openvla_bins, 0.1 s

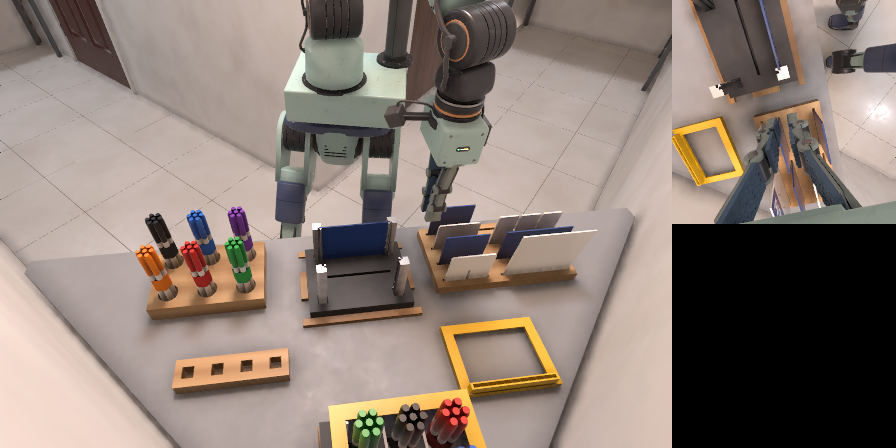R 162 -30 666, 0 68 73, -12 -73 68, 13. Base. Camera 625, 0 -68 -73

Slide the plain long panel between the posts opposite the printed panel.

146 129 129 128 128 128 24 128 128 128
